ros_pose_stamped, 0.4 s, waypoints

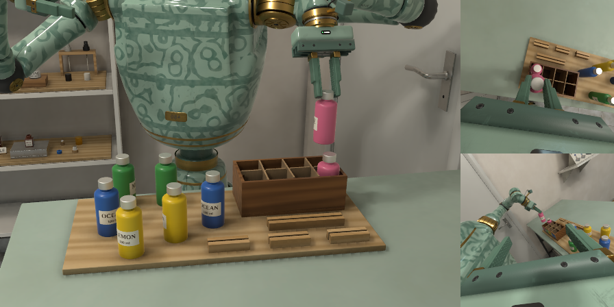R 413 -85 1226, -2 98 -18, 98 -2 -19, 110. L 394 402 1078, 44 21 -87, 42 -91 0, 24. Base. Camera 1441 506 1370, -89 -25 -38, -27 96 1
right_pose: {position: {x: 0.4126, y: -0.0853, z: 1.2258}, orientation: {x: -0.589, y: -0.491, z: -0.402, w: 0.500}}
right_gripper: {position: 0.1100}
left_pose: {position: {x: 0.3936, y: 0.4024, z: 1.0782}, orientation: {x: -0.945, y: -0.210, z: -0.246, w: 0.054}}
left_gripper: {position: 0.0244}
base: {forward: 0.0000, left: 0.0000, turn_left: 0.000}

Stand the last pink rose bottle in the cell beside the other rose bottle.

right_pose: {position: {x: 0.4127, y: -0.0856, z: 1.2257}, orientation: {x: -0.589, y: -0.492, z: -0.402, w: 0.500}}
left_pose: {position: {x: 0.3947, y: 0.4002, z: 1.0254}, orientation: {x: -0.945, y: -0.210, z: -0.246, w: 0.054}}
left_gripper: {position: 0.0194}
